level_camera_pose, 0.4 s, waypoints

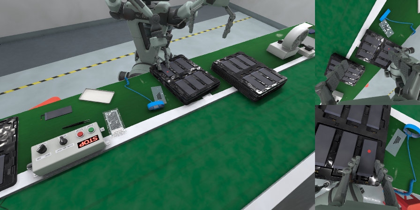R 48 571 802, 23 86 -45, -81 -9 -58, 47. L 202 298 629, 0 100 0, -96 0 28, 116. Camera 631, 2 76 66, 100 -2 0
R512643450523586455419491442047 L550575407500600500404500528116

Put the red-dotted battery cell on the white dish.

R510630449523587456417494445038
